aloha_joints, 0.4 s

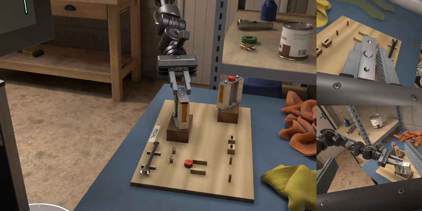R joints 102 44 -53 142 -50 -9 -36, 398 -36 497, 36 90 -23, 91 -40 -15, 110. L joints 79 58 -110 113 7 -4 -106, 573 183 144, 56 -76 -33, -80 -59 0, 25. Torso joints 763. Base. Camera 963 -623 558, -44 77 -46, 87 50 1
[1.374, 1.017, -1.924, 1.970, 0.114, -0.069, -1.858, 0.23, 1.778, 0.763, -0.919, 2.477, -0.881, -0.149, -0.632, 1.00, 0.763, 0.000, 0.000, 0.000]

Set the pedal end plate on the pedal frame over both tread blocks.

[1.356, 1.010, -1.925, 1.955, 0.128, -0.063, -1.870, 0.18, 1.776, 0.762, -0.920, 2.474, -0.881, -0.148, -0.636, 1.00, 0.763, 0.000, 0.000, 0.000]
